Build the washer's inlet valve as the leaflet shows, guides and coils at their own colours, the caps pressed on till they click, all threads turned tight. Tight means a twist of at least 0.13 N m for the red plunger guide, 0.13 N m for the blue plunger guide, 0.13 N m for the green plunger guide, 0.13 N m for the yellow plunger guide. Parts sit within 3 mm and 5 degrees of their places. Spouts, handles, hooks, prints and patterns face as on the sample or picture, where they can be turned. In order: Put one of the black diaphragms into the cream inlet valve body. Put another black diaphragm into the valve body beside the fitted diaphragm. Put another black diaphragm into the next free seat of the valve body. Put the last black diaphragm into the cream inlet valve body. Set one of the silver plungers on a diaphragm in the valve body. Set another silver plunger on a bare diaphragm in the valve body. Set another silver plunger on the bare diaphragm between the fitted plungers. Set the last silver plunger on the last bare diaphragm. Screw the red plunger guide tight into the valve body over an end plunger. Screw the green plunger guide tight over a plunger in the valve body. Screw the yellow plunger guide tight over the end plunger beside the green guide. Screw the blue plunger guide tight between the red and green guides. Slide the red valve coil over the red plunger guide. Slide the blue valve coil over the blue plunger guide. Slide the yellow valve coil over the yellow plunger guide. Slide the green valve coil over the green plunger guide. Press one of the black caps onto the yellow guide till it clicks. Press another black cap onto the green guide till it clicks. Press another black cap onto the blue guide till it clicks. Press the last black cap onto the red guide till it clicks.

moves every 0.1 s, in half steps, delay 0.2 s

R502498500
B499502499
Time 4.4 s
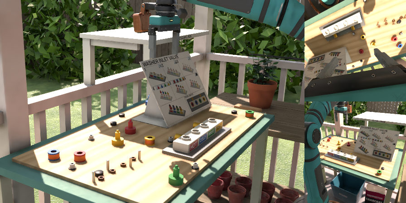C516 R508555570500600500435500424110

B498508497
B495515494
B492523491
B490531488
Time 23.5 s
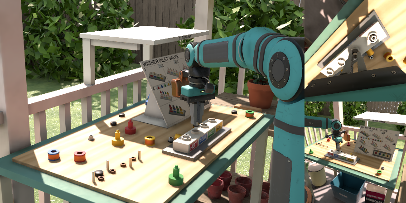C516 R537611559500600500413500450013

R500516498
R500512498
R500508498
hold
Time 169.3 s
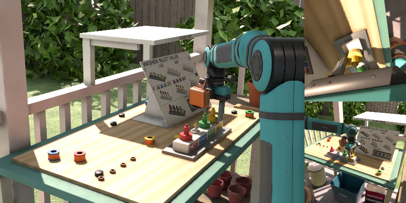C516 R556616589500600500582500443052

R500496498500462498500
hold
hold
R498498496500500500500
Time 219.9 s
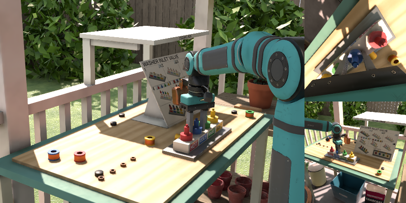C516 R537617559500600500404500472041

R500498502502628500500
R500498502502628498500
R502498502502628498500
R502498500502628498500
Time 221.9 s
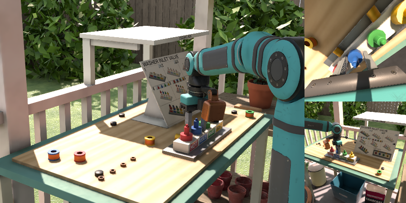C516 R537617559500600500590500543052

R498498498500474500500
R498498498500430500500
R500498498500392500500
R500498498500376500500
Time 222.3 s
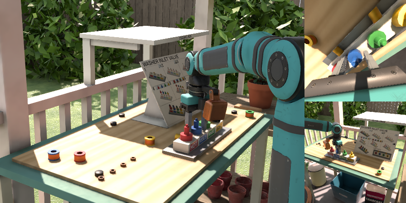C516 R537617559500600500586500552052

R500498498500372500500
R500498498500372500500
R500498498502372500500
R500498498502372500500
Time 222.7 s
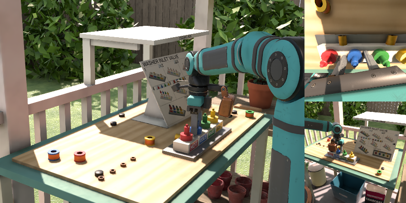C516 R537617559500600499523501597052

R500496498502372500500
R500496498500372500500
R500498498500372500500
R500498498500372502500
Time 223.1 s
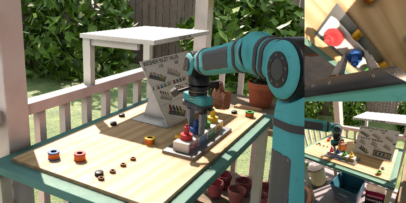C516 R537617559500600500443500582052

R500498498500372502500
R500498498500372502500
R500498498502398500500
R500498496502442500500
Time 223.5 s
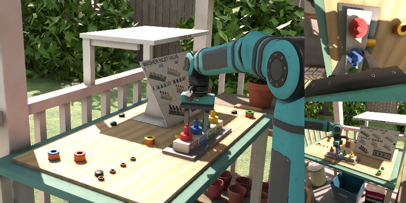C516 R537617559500600499401500513052

R500496496
hold
R500498498500500500487
hold
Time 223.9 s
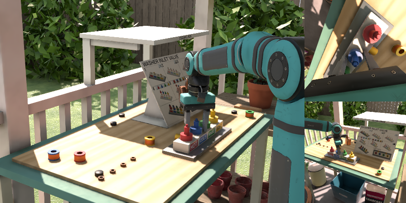C516 R537617559500600500403500477052

hold
hold
R500498498500500500497
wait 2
R500498498500548500500
R500498498500594500500
R500498498500624500500
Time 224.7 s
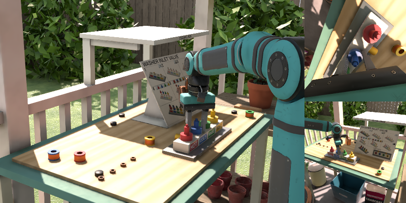C516 R537617559500600500402500478041

R500498498500628500500
R500498498500628500500
R500498498500628500500
R500498498500628500500
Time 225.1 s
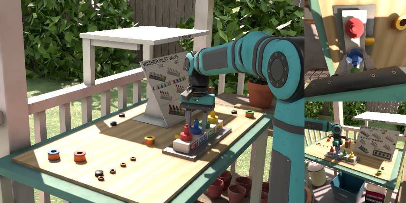C516 R537617559500600500410500544041

R500498500500628500500
R500498500500628500500
R500498500500628500500
R500498500500628500500
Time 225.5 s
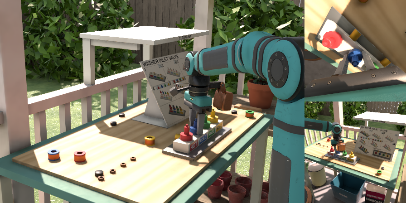C516 R537617559500600500472500596041

R500498500500620500505
R500498500500586500500
R500498500
R500498500500514500507
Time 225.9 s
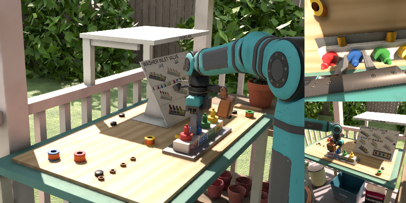C516 R537618559500600500550500587041

hold
hold
hold
hold
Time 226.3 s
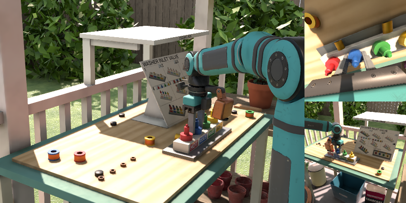C516 R537618559500600500564500577041

R502498498500504500511
hold
hold
R500498498500500500500
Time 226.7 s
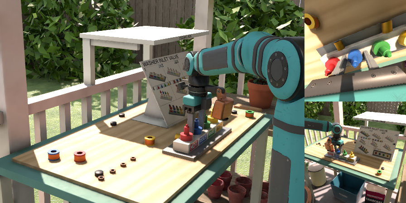C516 R537618559500600500565500576052

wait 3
R500478498
R498454498
R492422495500496500500
R481404490500490500503
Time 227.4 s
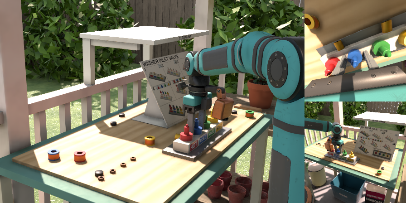C516 R537617559500600500565500576052

R455406480500478500500
R428424470500466500500
R403456460500454500500
R391482455500448500500
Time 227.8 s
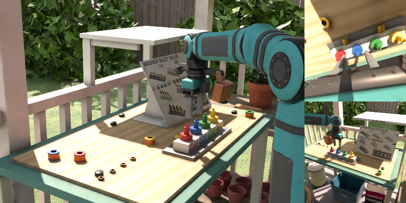C516 R534601558500600500560500580055

R385498455500446502500
R385502455500444502500
R385504455500444502500
R385506453500444502500
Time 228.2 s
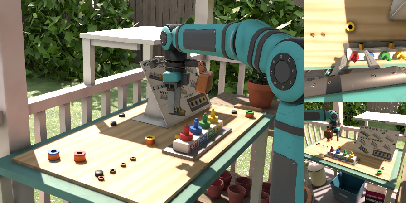C516 R512596549500600500528500596055

R385510453500444502500
R385512453500444502500
R387514455500446502500
R387516455500446502500
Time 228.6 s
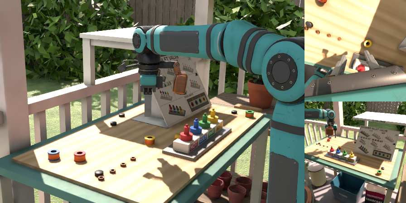C516 R493597542500600500496500600055

R387520455500446502500
R387524455500446502500
R391532455500446502500
R395542457500448502500
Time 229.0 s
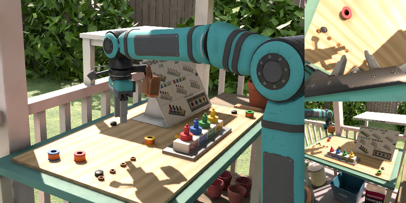C516 R469601533500600500457500591055

R403552462500452500500
R416560467500460502500
R444560477498472502500
R471550486500486502500
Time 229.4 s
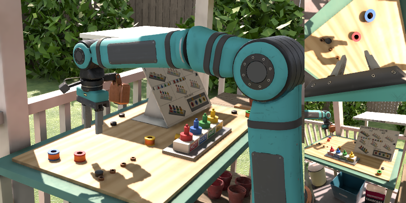C516 R449609525501600500430500572055

R492530495
hold
hold
hold
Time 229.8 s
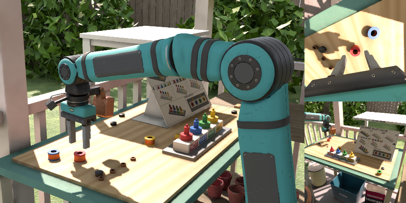C516 R443618523500600500424500565055

hold
hold
hold
hold
R504498500
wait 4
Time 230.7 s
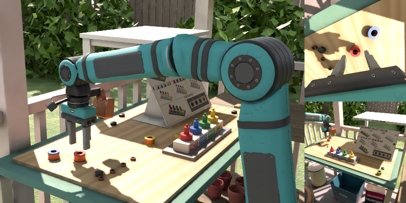C516 R443618523500600500424500565055

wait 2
R502516498
R500536498498498500500
R500548498
R500542500500500500500
R502526500
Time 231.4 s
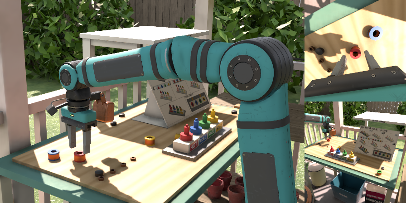C516 R443622523500600500424500565055

R502510500
hold
hold
R502498498500500500478
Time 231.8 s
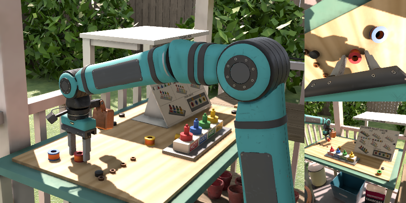C516 R443627523500600500424500565055

hold
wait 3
R504496500500500500497
hold
hold
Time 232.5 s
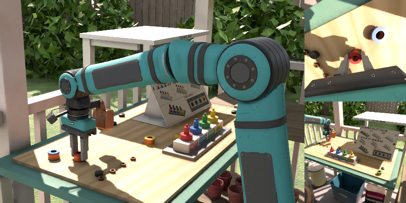C516 R443628523500600500424500565034

R502498498
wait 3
R502476500
R508454501
R526424506
R549410512
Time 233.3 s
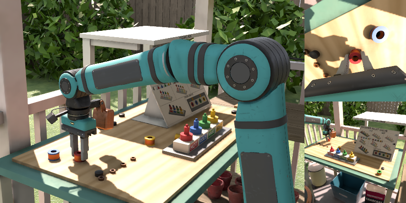C516 R443627523500600500424501565034

R575406518
R593416522
R604432525
R612444527
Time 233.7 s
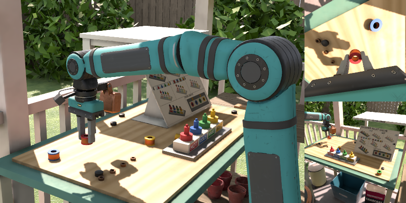C516 R451612525500600500424500565034

R616454528500500500500
R620464528
R622472528
R624478530
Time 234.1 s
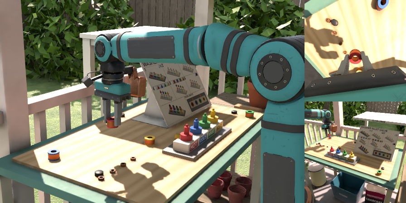C516 R471601530500600500424500565034

R624480530
R624484528
R624488528
R624490530
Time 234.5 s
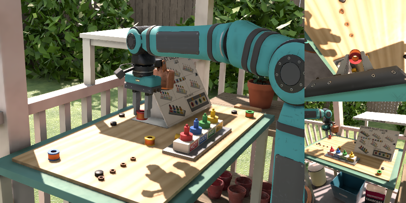C516 R494596536499600499424500565034

R620496530
R610506527
R579520518
R545530510
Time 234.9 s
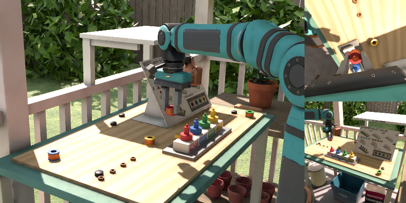C516 R517594541499600499424500565034

R516524503
hold
R500500498
hold
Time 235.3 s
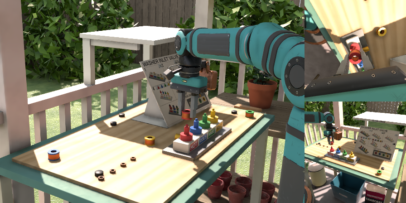C516 R527599544500600499424500565034

hold
hold
hold
R498498496
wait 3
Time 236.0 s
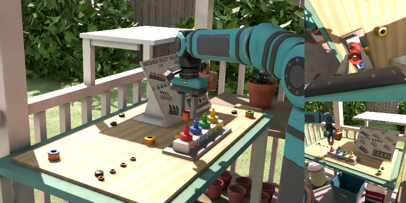C516 R527600544500600500424500565034

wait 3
R502510498
R502522498
R502528498
R502526496
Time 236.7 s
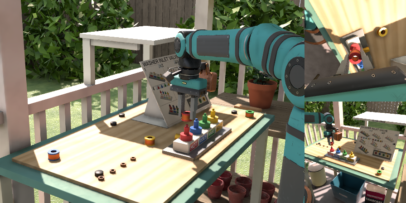C516 R527601543500600500424500565034

R500522496
R500520498
R500524498
R500526498
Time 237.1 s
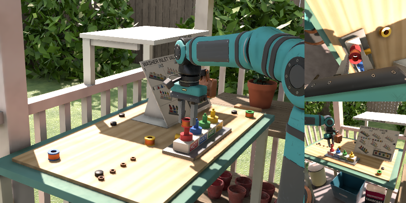C516 R527606543500600500424500565034

R500524498
R500520498
hold
hold
